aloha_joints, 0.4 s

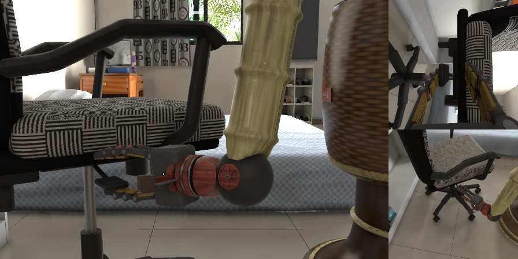R joints -36 61 75 31 75 -79 78, 621 107 465, 79 -60 -13, 10 -8 99, 55. Torso joints 46. Camera 468 820 644, 0 -99 -14, -100 0 0
[-0.633, 1.068, 1.303, 0.540, 1.311, -1.383, 1.356, 0.42, 0.046]

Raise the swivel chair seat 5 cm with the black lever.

[-0.631, 1.118, 1.278, 0.512, 1.307, -1.391, 1.358, 0.72, 0.046]
